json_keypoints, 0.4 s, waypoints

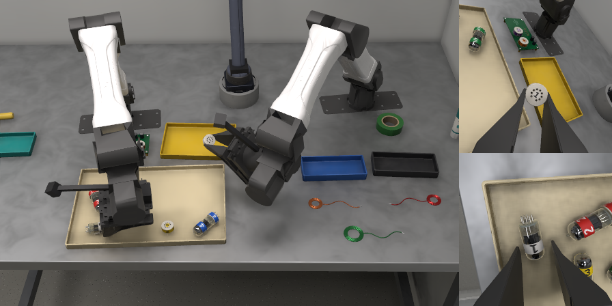R 399 -313 21, -14 -10 -99, -99 -7 15, 39. L 278 -84 113, -62 -62 -48, -77 58 25, 24. Camera 1167 -111 955, -71 5 -70, 9 100 -2
{"right": {"points": [415.6, -301.5, 139.6, 427.8, -311.2, 17.1, 370.0, -315.3, 25.6]}, "left": {"points": [352.2, -10.3, 170.6, 260.9, -71.8, 118.1, 294.8, -97.1, 107.0]}}

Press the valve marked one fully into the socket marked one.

{"right": {"points": [415.4, -301.5, 140.1, 413.7, -312.2, 19.6, 383.4, -314.3, 24.2]}, "left": {"points": [352.2, -10.3, 170.5, 264.7, -74.6, 116.8, 290.9, -94.2, 108.3]}}
